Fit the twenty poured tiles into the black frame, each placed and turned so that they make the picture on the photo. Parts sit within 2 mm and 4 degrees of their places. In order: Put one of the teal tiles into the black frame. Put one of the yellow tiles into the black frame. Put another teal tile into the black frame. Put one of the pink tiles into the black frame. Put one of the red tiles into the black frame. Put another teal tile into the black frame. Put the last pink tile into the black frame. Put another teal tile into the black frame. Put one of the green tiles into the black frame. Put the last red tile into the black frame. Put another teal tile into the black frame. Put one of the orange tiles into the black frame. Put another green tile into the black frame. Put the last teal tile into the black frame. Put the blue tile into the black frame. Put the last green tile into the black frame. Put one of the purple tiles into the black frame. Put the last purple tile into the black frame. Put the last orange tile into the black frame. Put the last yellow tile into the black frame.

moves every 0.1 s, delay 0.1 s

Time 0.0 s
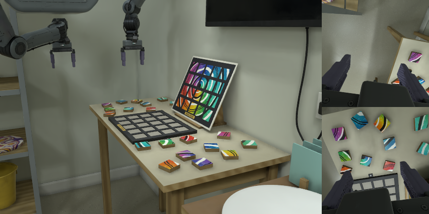C516 R464563661500600500591500542094e508437639 L372565654500600500591500542094e346531573

hold
B498504500
B495516500
B490530500
B485542500
B483550501
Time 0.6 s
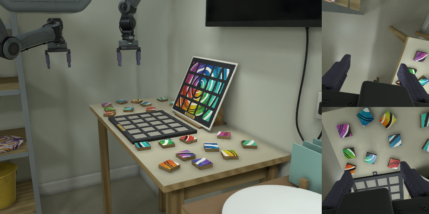C516 R458563655500600500591500542094e503437634 L365565648500600500591500542094e341531568

B482552501
B483548500
B486540500
B491528500
B496513500
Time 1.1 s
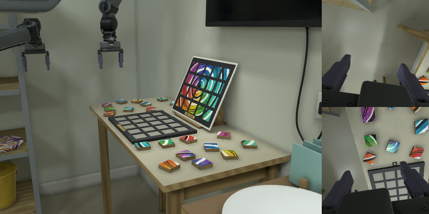C516 R437564635500600500590500543094e483437615 L345565628500600500591500543094e321531548

hold
hold
hold
hold
hold
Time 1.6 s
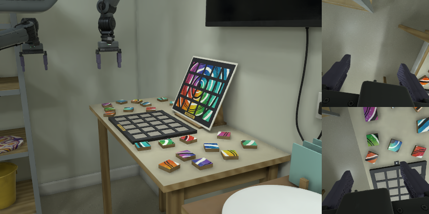C516 R437563634500600500590500543094e480437613 L344565627500600500591500542094e318531546

hold
R507505503502500501468
R515512508505499502500
R524520512508499504500
R531527516511499505500e528523476
R537533520513499506500e526525475
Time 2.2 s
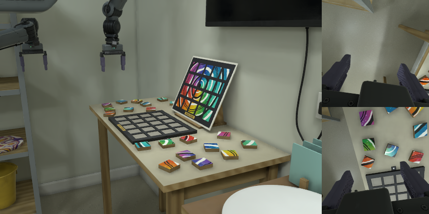C516 R444570639495599509590500544090e490445605 L344565627500600500591500543094e318531546

R540536522514499507500e520524480
R542538522515499507500
R542539523515498507500
R540540522515498507500
R540540521514499506500
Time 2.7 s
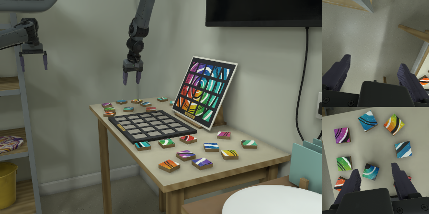C516 R464588650483594531589501546062e499459596 L344565627500600500591500543094e318531546

R536536518512499505500
R529530515510499505500
R519521511508500504500
R512513506505500502500
R506506503
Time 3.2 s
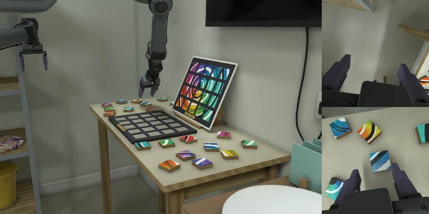C516 R481606659473583549588501548062e502487580 L344565627500600500591500543094e318531546

hold
hold
hold
R498513508
R495525515501499500500
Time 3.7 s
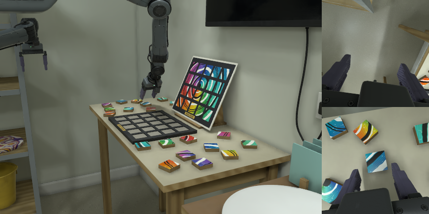C516 R483610661473582550588500548062e500493579 L344565627500600500591500542094e318531546

R492524513
R494516510500500500482
R498509506
R499504503
R500502500
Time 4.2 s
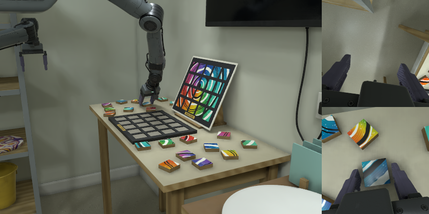C516 R480618666472582550587500549060e493504581 L344565627500600500591500543094e318531546

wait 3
R500500500500500500495
hold
hold
R500490500
R499480499
R495477499
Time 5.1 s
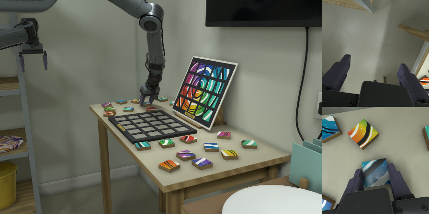C516 R480617666472582550587500549049e494502581 L344565627500600500591500543094e318531546

R489480494
R495486477500500500500
R506491460500501500500
R514496449e514467493
R518499445
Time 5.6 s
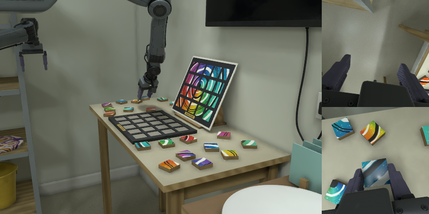C516 R480607653473582551588500548049e504484577 L344565627500600500591500542094e318531546

R522500444500501500500
R524501443e504482501
R525502444e501489504
R526501445501501501500e500497501
R527501445e501503495
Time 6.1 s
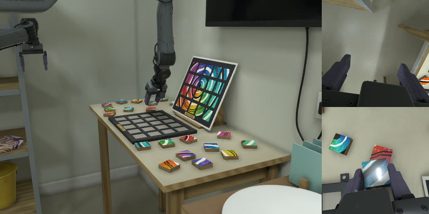C516 R492607622474582551589500546049e506475578 L344565627500600500591500543094e318530546

R528502445500501500500e502507489
R527502445e503510483
R526502446501501500500e503512476
R527502445e502515474
R527502445500501500500e501517471
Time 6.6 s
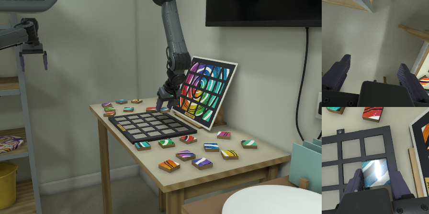C516 R506608595474582551589500545049e507479571 L344565627500600500591500543094e318531546

R527502447
R526502447500501500500
R523502452
R519501461
R513501473
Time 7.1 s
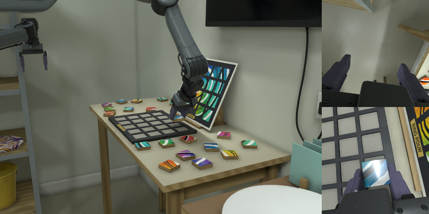C516 R521609566475582552590500544049e507488551 L344565627500600500591500542094e318530546

R509501483
R504501492
hold
R500500501
hold
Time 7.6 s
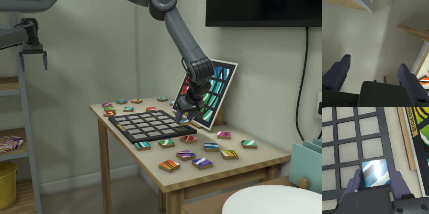C516 R525609557475582552590500544049e505492543 L344565627500600500591500543094e318530546

R500500500500501500500
R500500500
R500501500
R498503498
R497506497
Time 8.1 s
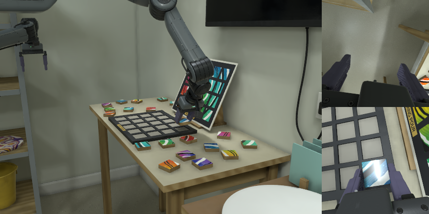C516 R525609557475582552590500543049e505492543 L344565627500600500591500543094e318530546

R499507498
R500508500
R500509500
R499510500
R500508499
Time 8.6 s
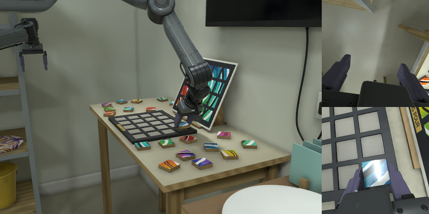C516 R525614557475582552590500543049e502497539 L344565627500600500591500543094e318530546

R501505500
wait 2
R500500499
hold
R500500499500500500510
R500500499500500500505
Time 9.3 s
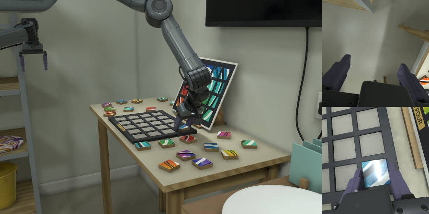C516 R525616557475582552590500543049e501499538 L344565627500600500591500543094e318530546

hold
hold
hold
hold
R500494501
R500485500
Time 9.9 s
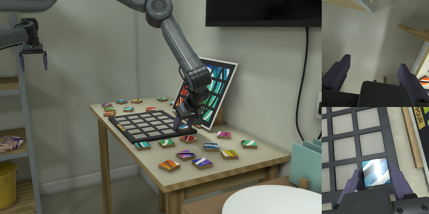C516 R524616556475582552590500543054e502497539 L344565627500600500591500542094e318530546

R496482502500498499500
R487486506499495498500
R474491512499490498508e510482534
R461493517499485497500e507484544
R452494520499481496500e503482550
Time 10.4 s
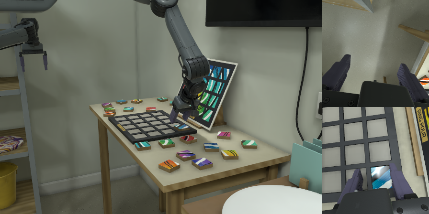C516 R516608560472583548585498553054e507486556 L344565627500600500591500543094e318531546

R446495523498479496500
R443497526498480496500
R442497528499481497500
R444498531499484498500
R447498537498489498500
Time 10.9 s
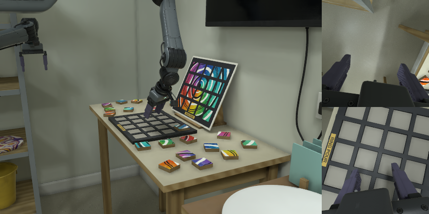C516 R489606572465586536563493578062e506477574 L344565627500600500591500543094e318531546

R453498544
R462499550500503499500
R472500555500511500500
R481501560500518500500
R489501563500524500500
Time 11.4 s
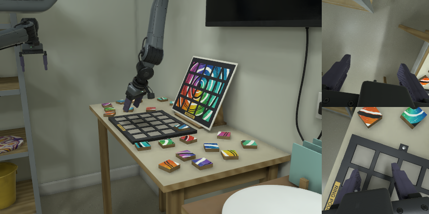C516 R465606597466588534561493579062e504472584 L344565627500600500591500543094e318531546

R495502563500527501500
R499502563500529502500
R502502564499531502500
R503502564498532502500
R504502564498533502500
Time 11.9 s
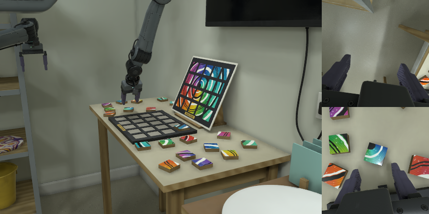C516 R462607632486587547593495537062e502477585 L344565627500600500591500543094e318531546

R504503563498533503500
R504503563497533503500
R503503559496531502500
R502502551496527501500
R501502537497520501500
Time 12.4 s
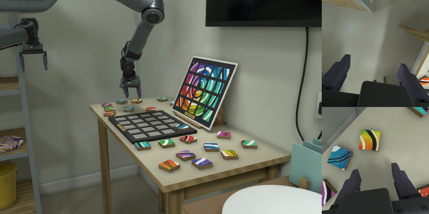C516 R464608667511590543597500476062e493498589 L344565627500600500591500543094e318531546

R500502524498513501500
R501502513498507500500
hold
hold
hold
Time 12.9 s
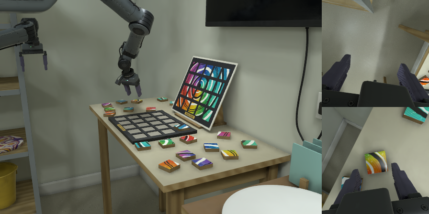C516 R463609680519591536589500454062e481508595 L344565627500600500591500543094e318531546

hold
R502510504500501500500
R505520507
R504521507
R504516506501500500482
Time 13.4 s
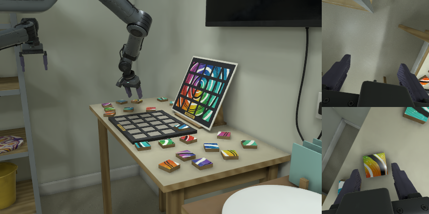C516 R465615682519591536589500454062e477512596 L344565627500600500591500543094e318531546

R502509504
R500504501
hold
hold
hold
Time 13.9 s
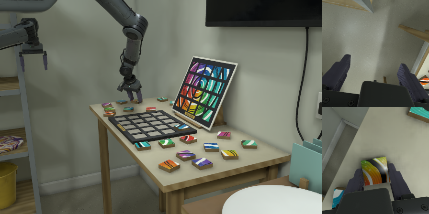C516 R466619683519591536589500453049e475513597 L344565627500600500591500543094e318531546

R500501500500500500495
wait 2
R500490500
R501480499
R503477493505504498500
R503480483510510497500
R503484468516518497500
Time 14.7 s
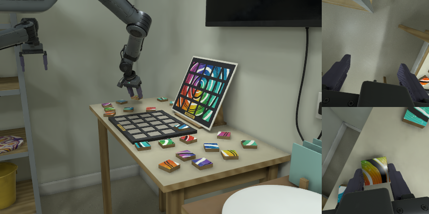C516 R466610681523589540586501449049e483508592 L344565628500600500591500542094e318531546

R505486456520525497500
R506489444518530500500
R508493438514534503500e514498473
R509496437510535505500e509506466
R508497438508535506500e503518450
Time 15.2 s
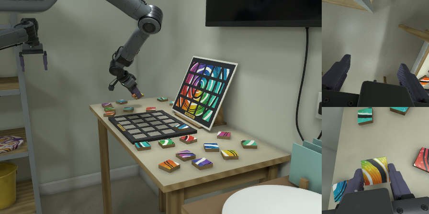C516 R470604653546576546549521415049e494506575 L344565627500600500591500543094e318531546

R509499435506536506500e497523441
R510501434504536506500e493520441
R510500436504536506500
R509501436504536506500
R509503435503536506500
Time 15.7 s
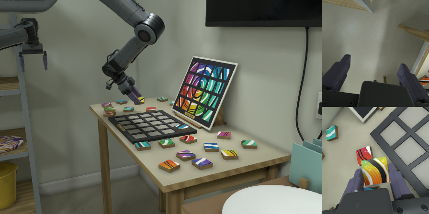C516 R475603622558579520489532406049e492515549 L344565627500600500591500543094e318531546

R509504436502536506500
R508505439499535508500e459516442
R508507441496533510500e441522446
R507509448493529513500e426526459
R506509457491524516500e423528480
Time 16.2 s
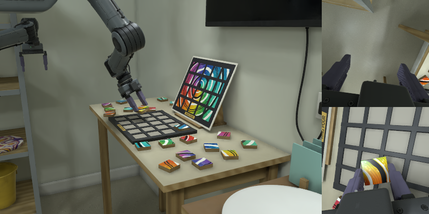C516 R480605587546587483429525435049e471524516 L344565627500600500591500543094e318531546

R504508469493517515500
R501506481495511510500
R501503491497505505500
R501501497
hold
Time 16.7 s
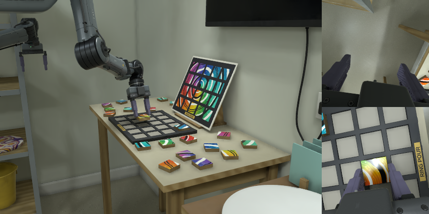C516 R482609572518591464409501458049e443534512 L344565627500600500591500543094e318531546

hold
hold
R500500501
R500500501
R501500502
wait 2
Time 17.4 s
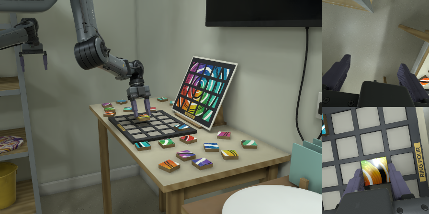C516 R482609573518591464410500457049e444534512 L344565627500600500591500543094e318531546

hold
R499506500500501500500
R499512500
R499514500
R499512500
